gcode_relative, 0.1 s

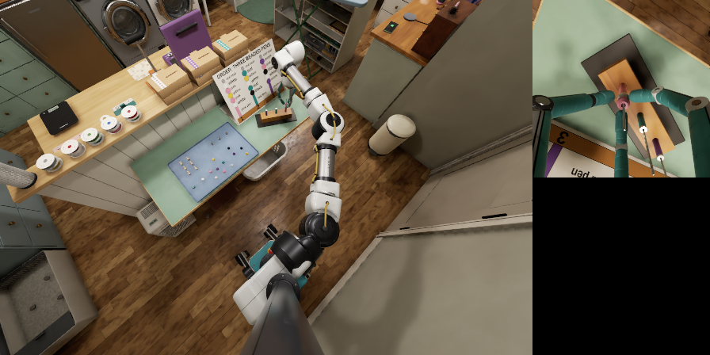R 638 -650 111, 0 0 -100, -2 100 0, 20, tips 0 -15 199, 14 9 200, -14 9 200. Base. Camera 130 -48 951, 27 -23 -93, -66 -75 0

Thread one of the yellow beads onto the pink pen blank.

G91 G1 X0.1 Y-0.1 Z8.0 A0.0 B0.0 C0.0 S42.4
M100 (thumb) 0.0 -4.1 0.0
M100 (index) 3.2 2.0 0.0
M100 (middle) -2.5 1.8 0.0
